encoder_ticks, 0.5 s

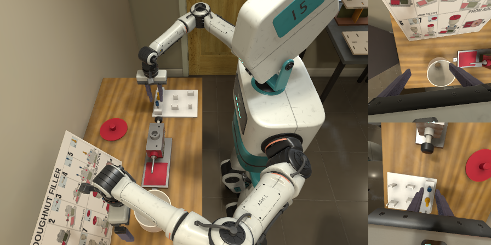R joints 101 55 -107 100 -85 80 -41, 467 -292 928, 0 0 -100, 100 -8 0, 38. L joints 120 46 -118 86 -70 86 -145, 510 299 1037, 0 0 -100, 0 -100 0, 128. Torso joints 381. Base. Camera 318 564 1864, 2 -60 -80, -100 3 -4
3192,2672,826,3190,1075,2964,1576,38,3408,2574,709,3031,1254,3027,393,128,381,0,0,2048

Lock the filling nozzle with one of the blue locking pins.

3157,2669,817,3185,1050,2925,1579,0,3408,2574,709,3030,1254,3027,392,128,381,0,0,2048
